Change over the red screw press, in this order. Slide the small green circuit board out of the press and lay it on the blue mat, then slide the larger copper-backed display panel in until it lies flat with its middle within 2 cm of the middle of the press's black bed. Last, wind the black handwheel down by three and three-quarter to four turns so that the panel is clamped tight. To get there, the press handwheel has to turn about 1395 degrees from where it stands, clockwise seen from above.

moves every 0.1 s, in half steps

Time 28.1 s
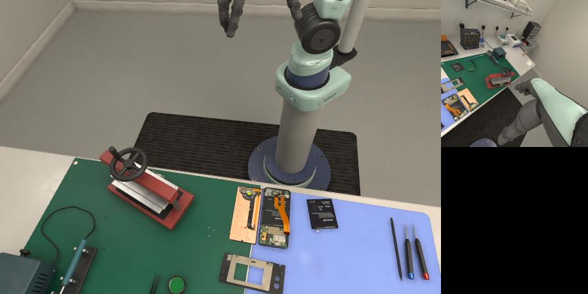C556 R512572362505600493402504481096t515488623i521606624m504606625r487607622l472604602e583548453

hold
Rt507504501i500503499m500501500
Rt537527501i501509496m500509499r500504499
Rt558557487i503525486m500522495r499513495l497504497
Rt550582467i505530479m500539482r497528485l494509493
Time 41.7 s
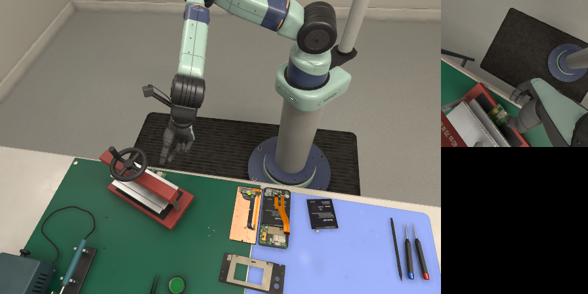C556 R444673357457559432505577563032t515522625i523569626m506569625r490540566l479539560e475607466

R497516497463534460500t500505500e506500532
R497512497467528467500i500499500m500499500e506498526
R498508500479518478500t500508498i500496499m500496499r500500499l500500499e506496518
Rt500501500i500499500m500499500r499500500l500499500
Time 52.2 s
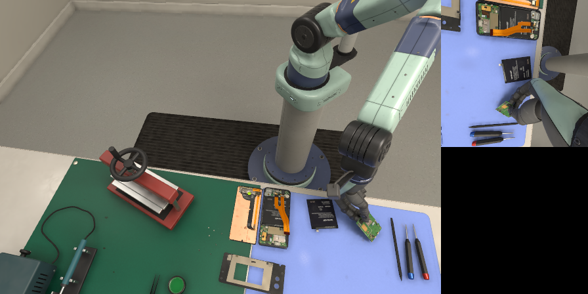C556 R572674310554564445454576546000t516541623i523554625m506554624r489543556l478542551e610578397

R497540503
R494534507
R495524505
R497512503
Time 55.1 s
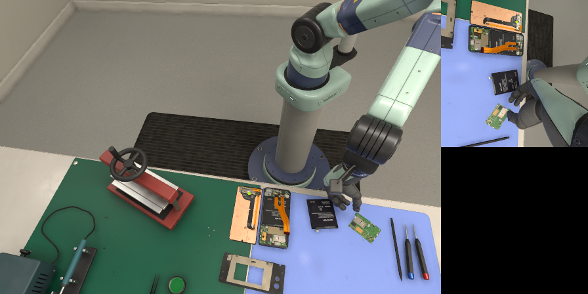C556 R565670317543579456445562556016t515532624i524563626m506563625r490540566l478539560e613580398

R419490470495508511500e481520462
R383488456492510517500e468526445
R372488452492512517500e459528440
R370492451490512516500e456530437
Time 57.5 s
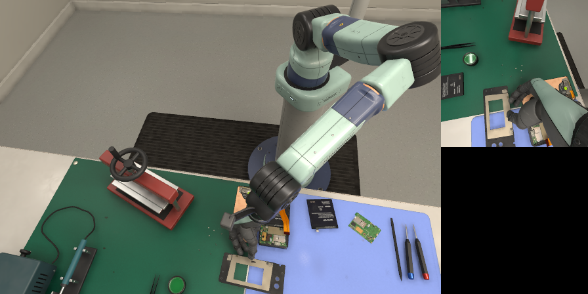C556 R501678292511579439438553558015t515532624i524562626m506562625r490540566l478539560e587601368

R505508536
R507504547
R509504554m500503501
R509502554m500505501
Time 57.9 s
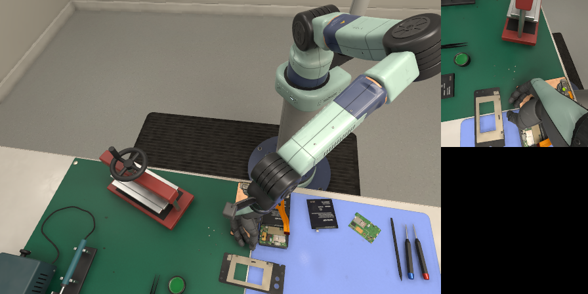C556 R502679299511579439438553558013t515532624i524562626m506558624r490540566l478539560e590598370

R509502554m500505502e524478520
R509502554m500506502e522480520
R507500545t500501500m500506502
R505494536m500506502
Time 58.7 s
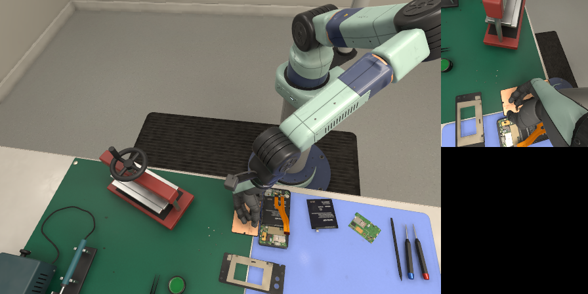C556 R504675311512578439443556560017t515532624i524562626m506566626r490540566l478539560e593590376

R503462594485536461500m500497499e474426545
R504470614478536455500i500501500e463412559
R505482629466532452500e449398574
R505496637458524454500e429394585
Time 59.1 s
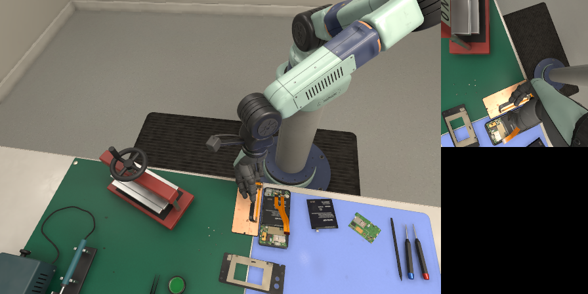C556 R504669328515567428470573562016t515531624i524563625m506563625r490540566l478539560e588577385

R506516640448516460500t500499500e409400584
R507534638442510467500i500501500m500501500e387422567
R507552630438506474500e371460530
R506564615437502480500e354504480
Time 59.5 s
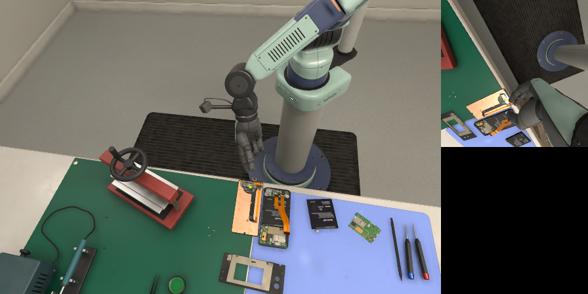C556 R506672349520538410491592537018t515530624i524563625m506564625r490540566l478539560e572563396

R503572585440500485500e346550439
R501572554445500488500e349580421
R497552528460502494500
hold
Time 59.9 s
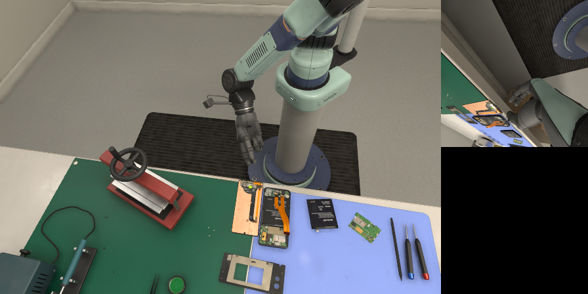C556 R507682360522507403499600507018t515530624i524564625m506564625r490540566l478539560e549573386

R499510504492500500500
hold
R500502500
hold
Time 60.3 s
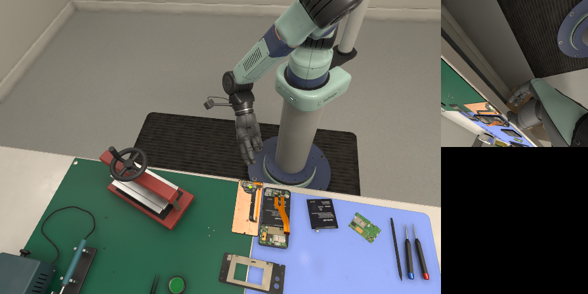C556 R506684361522503402499600503018t515530624i524564625m506564625r490540566l478539560e545575385

R499480485512500501500m500499500
R500444457532498506500
R500416426551498511500i500499500e647410590
R496404402560498517500e658428587
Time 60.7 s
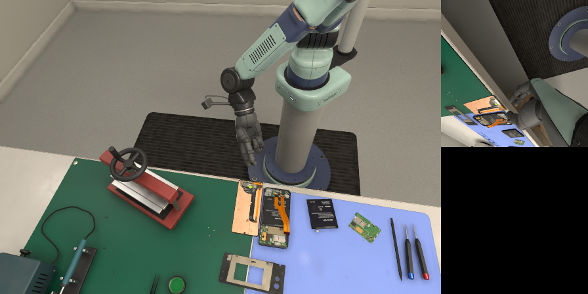C556 R507676354523521405496598521018t515530624i524563626m506563625r490540566l478539560e557566392

R492412385563500522500e641470547
R489426371561498528500e622516497
R490446359556496531500t500502500i499498500m500498500e601556451
R491468354551490533500t500506499i499496499m500496499r500500498l501501498e582584419
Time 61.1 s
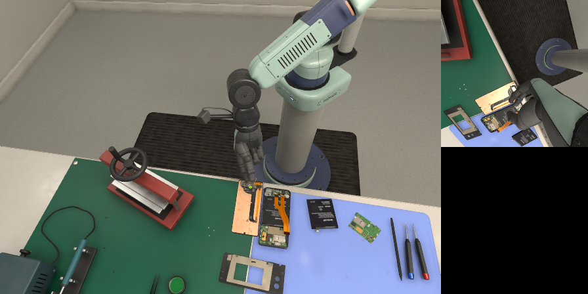C556 R505666334519555419482584552015t515531624i524562625m506562625r490540566l478539560e578566395

R492490352544484538500t500501500i500498500m500499500r501500500l501500500
R492508352537478540500i500501500m500501500r500500501
R492522358529472542500r500500501l500500501
R492534366520466542500i500501500
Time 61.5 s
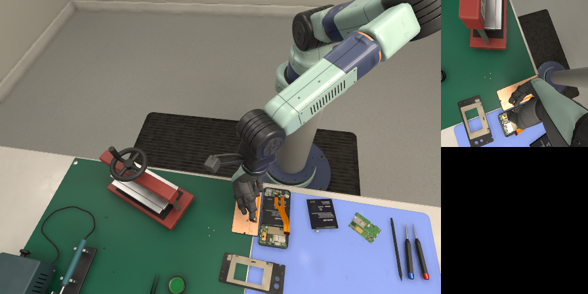C556 R503668311514574435458564564015t515532624i523562625m506562625r490540566l479539560e586582380

R493542387511466538500
R495548412505472530500e509574455
R498550444501482519500
R498548468500490510500
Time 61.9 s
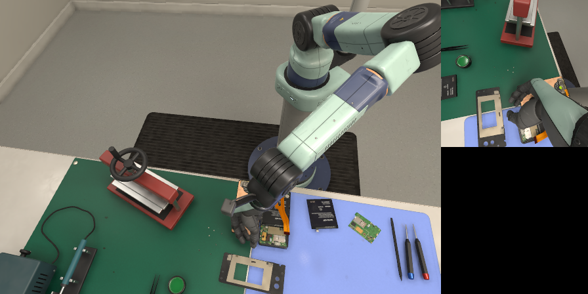C556 R502675297511579440439554559015t515532624i524562625m506562625r490540566l479539560e587595372

R499538487
hold
hold
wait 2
R501504502m500501501
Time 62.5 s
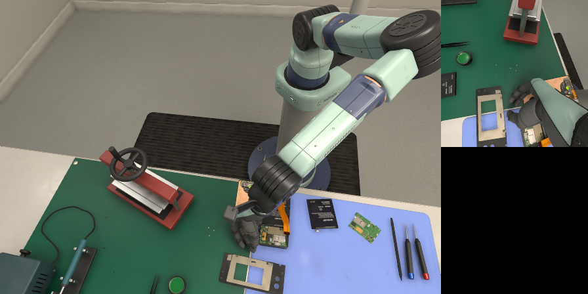C556 R502679296511579440438553558014t515532624i524562625m506561625r490540566l479539560e587597370

R502504509
R504504517
R506504526m500503501
R506504532
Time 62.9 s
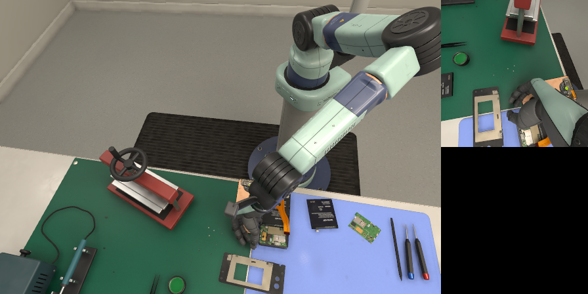C556 R502679299511579439438553558013t515532624i524562625m506559625r490540566l479539560e588596371

R507504537
R507504539m500505502
R506504541
R505504536m499506502
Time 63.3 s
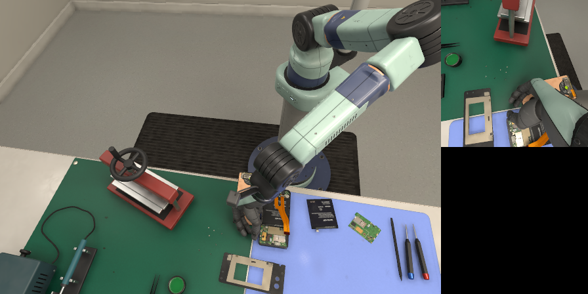C556 R503679304511579439438553558013t515532624i524562625m507559625r490540566l479539560e590593373

R506504534m499507502
R505506530
R504506524m500508502
R504506517
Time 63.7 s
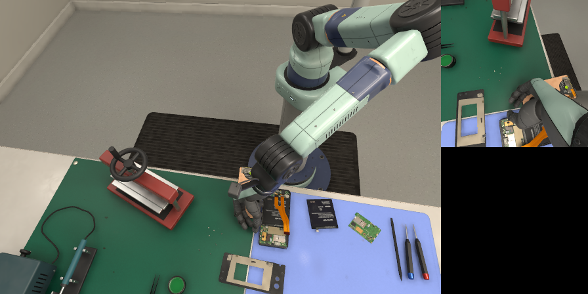C556 R504679308511579439438553557013t515532624i524562625m506559624r490540566l479539560e592591376

Rm500509503
hold
Rm500510503
hold
Rm500511503
R500498500500500500500
R500488502500500498500
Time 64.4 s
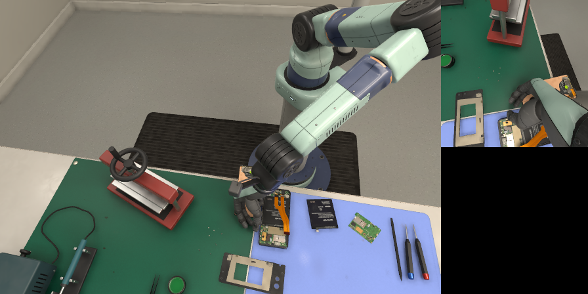C556 R504679309511579439438553557014t515532624i524562625m506560625r490540566l479539560e592590376

R500478508501502496500m499511503
R499468522500506490500m500509503
R500462541499512481500i500501500m500502501
R500462566495522470500m500494498
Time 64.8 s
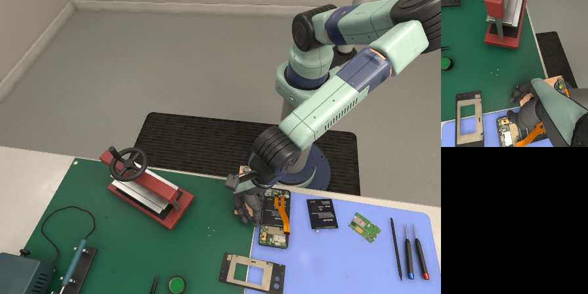C556 R504675312513578439442556559019t515532624i524562625m506571628r490540566l479539560e591587378

R501466587489528460500t500499500m500493497
R500474609482532456500m500494498e455418557
R501482622474530454500e446412569
R501494630466524456500e433410578
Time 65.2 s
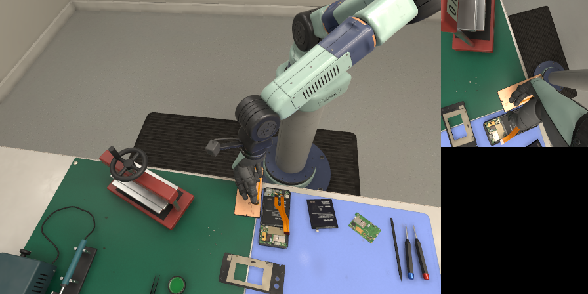C556 R505670327519569430466571561016t515531624i524562625m506563625r490540566l479539560e584574387

R502508632456518460500t500499500i500501500m500501500e416412582
R502524632449510465500m500501500e398428571
R501540628446506470500e385454548
R502552618442502475500e372488509
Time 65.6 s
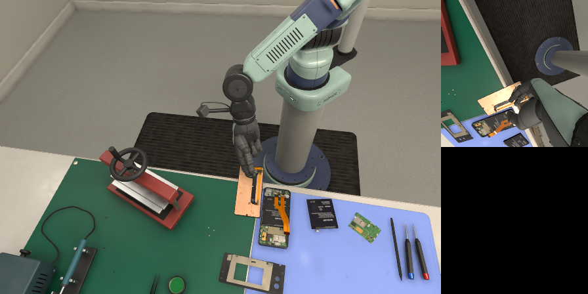C556 R505672348525543413488590541018t515530624i524563625m506564625r490540566l479539560e569562398

R501562603443502480500e359524471
R500568574446500485500e354558441
R499566547451502488500e360578432
R499548522465500493500
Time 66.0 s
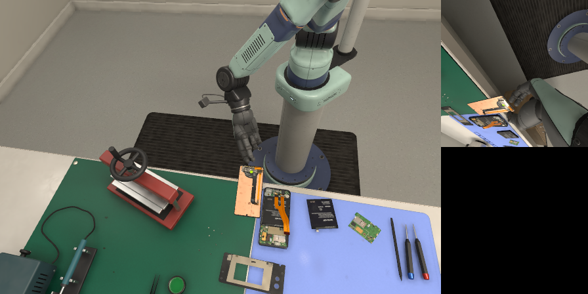C556 R506681361527512405498599512018t515530624i524563625m506564625r490540566l479539560e547568392

R498528510
hold
hold
R500500500
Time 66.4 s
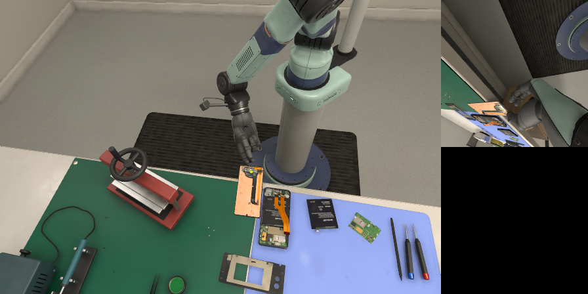C556 R505684362527503404499600503018t515530624i524563625m506564625r490540566l479539560e539573388

hold
R502500492500502500500
R506500477500506500500
R507500463
R507500456500506500500
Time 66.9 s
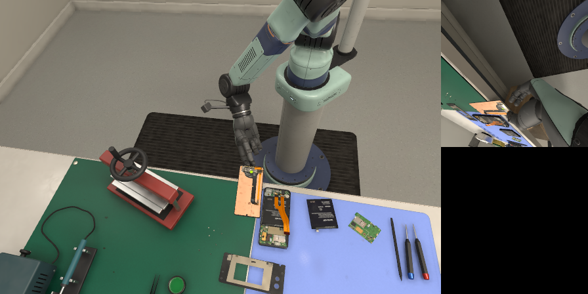C556 R506684358525503403499600503018t515530624i524563625m506564625r490540566l479539560e541573388

R504500460t500502500i500499500m500499500
R504500466t501506499i500497499m500497499r500500498l500500498
R502500476t500501500i500499500m500499500r500500499l500500499
Rt500499500r500500501l500500501
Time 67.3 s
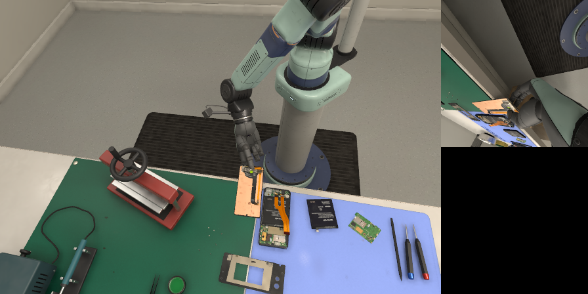C556 R506684353524503403500600503013t515533624i524562625m506562625r490540565l479539559e544572388

Rr500500501l500500501
Ri500501500
R500500498t500501500i500499500m500499500
Rt501507499i500496499m500497499r500500498l500500499
Rt500501500i500499500m500499500r499500500l501500500
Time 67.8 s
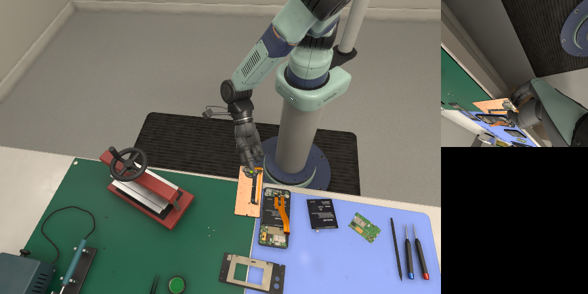C556 R506684353524503403500600503010t516535623i524560625m506560625r490540565l478539559e544572388

Rt500506498i499497499m500496498r500500499l501500499
Rt499500500i499500500m500499500r500500501l501500500
Rt500506498i500497499m500497499r500501498l500500498
Rt501511497i500495499m500495499r500500497l500500497
Rt501511496i500494498m500495498r500500497
Rt500493502i500504501m500503501r500500502l500500502
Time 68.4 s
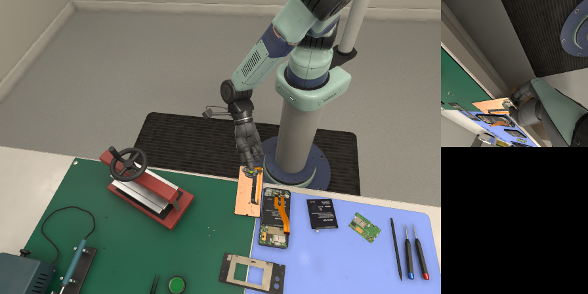C556 R507684352524503403500600503000t516542621i523556624m506557624r490540563l479539556e544572388

Rt500497501i500502500m500499500r500500502l500500502
Rt501504499i499498500m500497499r500501499l500500499
Rt501512496i499494498m500494497r500500497
Rm500495498r500500497l501501497
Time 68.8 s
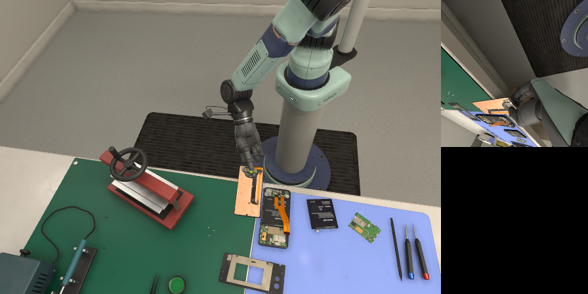C556 R507684352524503403500600503000t516541622i523556624m506556624r490541563l478539557e544572388

Ri500496499m499494498r500500497l501501498
Rl501501498
Rr500500497l500500498
Rt501510497i499496499r500501497l500500498
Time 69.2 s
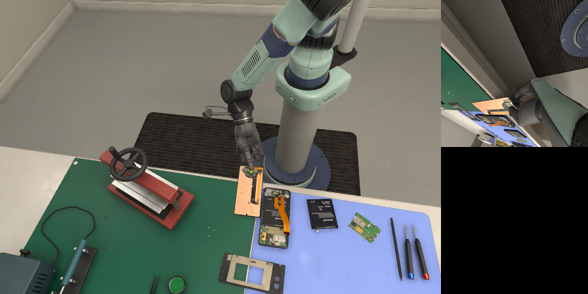C556 R507684352524503403500600503000t516541622i523555624m505555624r490541560l479540554e544572388

Rl500500498
Rm500494498r500501498l500501498
Rt501511496i499495498r500501498
hold
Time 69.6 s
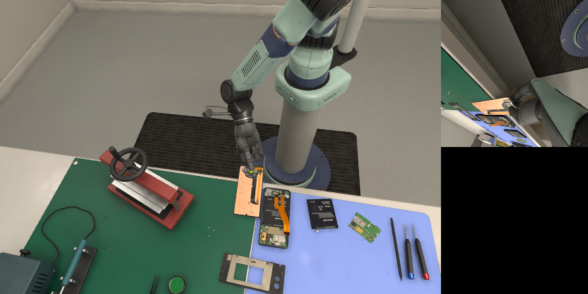C556 R507684353524503403500600503000t516542622i523555624m506555624r490542557l478541551e544572388

Ri500494498m500493497r499501499l500501499
hold
hold
R493484504
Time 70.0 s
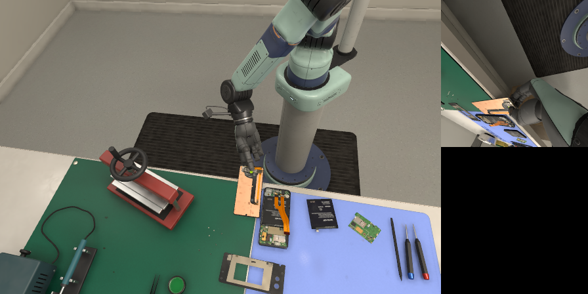C556 R507684353524503403500600503000t516541623i524555624m506555624r490542556l478542551e544572388

R485468511500502500500e511478521
R467456525500508500500e507472531
R451456539500514500500e498474533
R430462557498522500500e480482530
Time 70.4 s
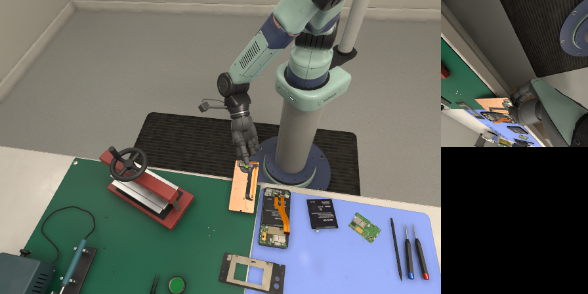C556 R502679356521504402500600504000t516541623i524555624m506554624r490542556l478542551e545568392

R413468569498526501500e465490524
R399478576498530501500e452500519
R392482576496530501500e445508513
R386490570496532499500e438516507
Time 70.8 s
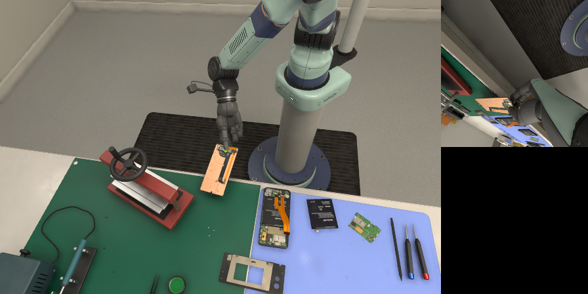C556 R487674367505502400500600502000t516541623i524555624m506554624r490542556l478542551e538568395

R381494565496532499500e435522504
R377500556498530500500e434528500
R379502546498528501500e436532499
R412502530498520501500
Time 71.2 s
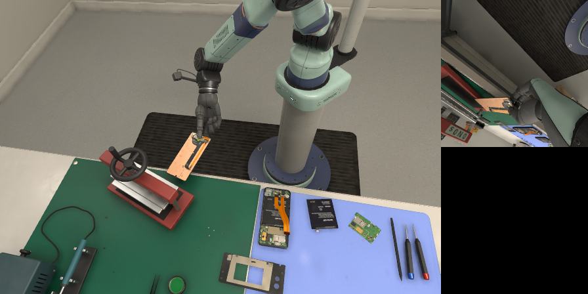C556 R466673377489501401500600501000t516541623i524555624m506554624r490542556l478542551e528572396

R451502515
hold
R496500501
hold
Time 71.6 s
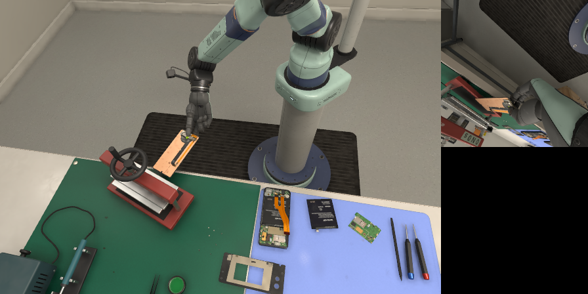C556 R460674379484500401500600500000t516541623i524555624m506554624r490542556l478542551e525574396

hold
R487498478
R471498458502502499500
R462496439504502499500
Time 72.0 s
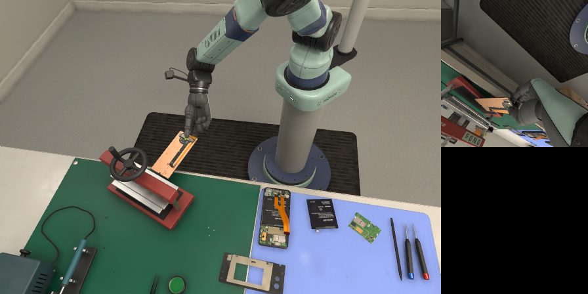C556 R458673376484500401500600500000t516541623i524555624m506554624r490542556l478542551e525574395

R458496436509502498500e517510480
R460496436513502497500e523510475
R462498439519502497500
R463500441526500496500
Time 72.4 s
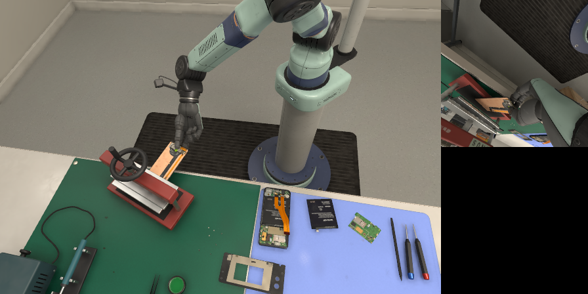C556 R452673366483507402502600507000t516541623i524555624m506554624r490542556l478542551e528575392

R465502444530500495500
R468504447534500494500
R470504453536502495500
R475504459538502495500
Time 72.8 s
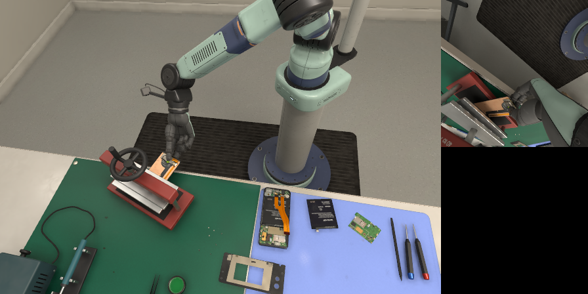C556 R446675357484525405505597524000t516541623i524555624m506554624r490542556l478542551e532577387

R476506463536502495500e525534459
R480506466534500494500
R483508471532500496500
R491506479523500498500
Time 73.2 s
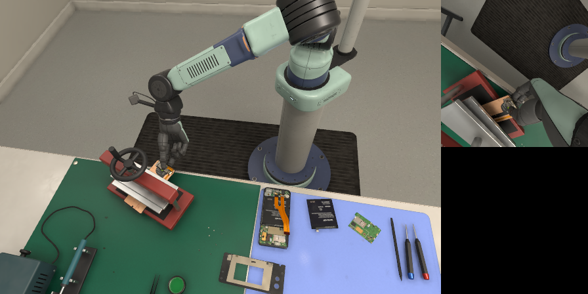C556 R443676352484544411508590543000t516542623i524555624m506555625r490542556l478542551e536583381

Rt501512496i498493498m500492496r500501500
hold
hold
hold
